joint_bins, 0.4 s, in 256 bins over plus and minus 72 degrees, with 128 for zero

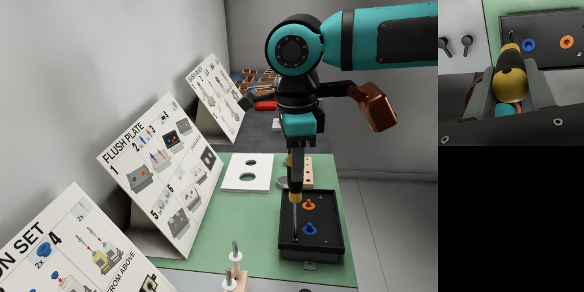R joints 30 1 91 0 87 162, 589 -304 229, 0 -1 -100, -20 -98 1, 31. Camera 772 187 552, -8 -89 -45, -98 15 -10

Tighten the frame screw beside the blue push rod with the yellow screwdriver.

129 128 127 129 129 66 53
